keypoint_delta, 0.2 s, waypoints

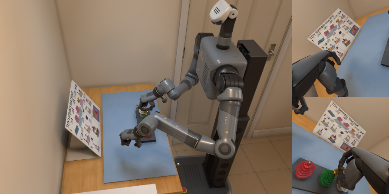R 15 1038 1164, -7 100 1, -99 -7 8, 0, tips 17 34 108, 24 52 109, 6 45 65, -13 42 58. L -64 1030 885, 0 100 0, 93 0 -37, 29, tips 17 -15 108, 27 -77 109, 6 -44 74, -13 -40 67. Base. Camera 1181, 1 63 78, 100 -2 0

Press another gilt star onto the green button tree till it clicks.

R500502500504501499495500500t501503498i500497498m500500500r500500500 L500500500496500503504500499t500500500i500501500m500500500r500500499 B499500500
